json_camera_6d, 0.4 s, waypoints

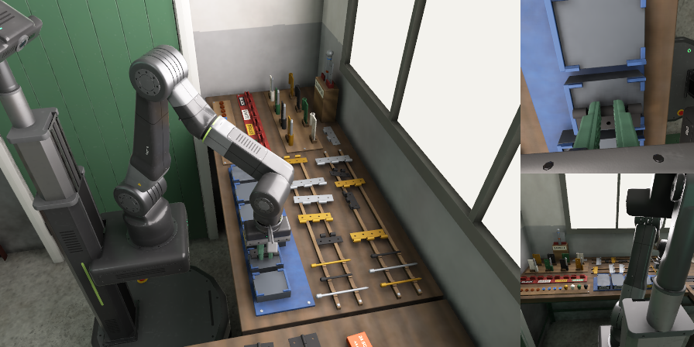R 14 213 1050, -3 73 68, -98 10 -15, 14. Base. Camera 881, -2 -77 -64
{"arm": {"position": [0.014, 0.213, 1.050], "rotation": [0.178, 0.676, -0.716, -0.984, 0.097, -0.152], "gripper": 0.014}, "base": [0.000, 0.000, 0.000]}

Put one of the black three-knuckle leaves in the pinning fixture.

{"arm": {"position": [0.014, 0.214, 1.051], "rotation": [0.180, 0.677, -0.713, -0.984, 0.126, -0.129], "gripper": 0.000}, "base": [0.000, 0.000, 0.000]}
